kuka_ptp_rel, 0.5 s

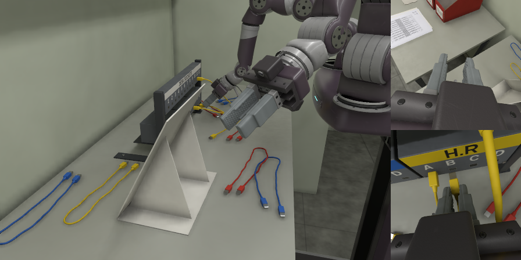R joints 19 57 15 100 -21 -35 4, 563 -309 90, 68 -1 -73, -1 -100 1, 14. L joints 55 -2 23 132 -9 -31 4, 320 525 364, 55 64 -53, 76 -65 -1, 29. Torso joints 790. Base. Camera 263 987 563, 24 -88 -41, -97 -26 -1

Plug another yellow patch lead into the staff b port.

R: PTP_REL {A1 -0.45, A2 1.72, A3 -1.13, A4 -2.78, A5 -1.06, A6 1.84, A7 1.95}
R: GRIP(0.4)
L: PTP_REL {A1 -0.32, A2 0.15, A3 0.02, A4 -0.19, A5 0.55, A6 0.09, A7 -0.35}
